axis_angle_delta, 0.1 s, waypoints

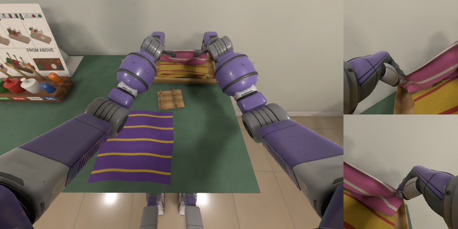R 765 -170 95, 53 -2 -85, 85 -4 53, 0, tips 15 38 125, 20 51 126, 7 50 127, -13 47 121. L 774 51 91, 53 -2 -85, -85 4 -53, 0, tips 16 -37 125, 21 -51 126, 3 -46 125, -13 -47 122. Base. Head 0 60. Camera 161 0 450, 50 0 -87, 0 -100 0

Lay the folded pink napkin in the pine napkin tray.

right position: -1.5 0.0 -1.5; rotation: 0.16 -0.84 0.52 0.8; thumb: 0.4 3.4 -1.6; index: 0.0 -1.7 -0.8; middle: -0.2 -1.1 -0.6; ring: 0.0 0.0 0.0
left position: -1.5 0.0 -1.5; rotation: -0.50 -0.84 0.22 0.5; thumb: 0.3 -3.1 -1.4; index: -0.1 1.9 -0.8; middle: 0.2 0.7 -0.4
base: 0.0 0.0 0.0
head: 0.5 -0.2
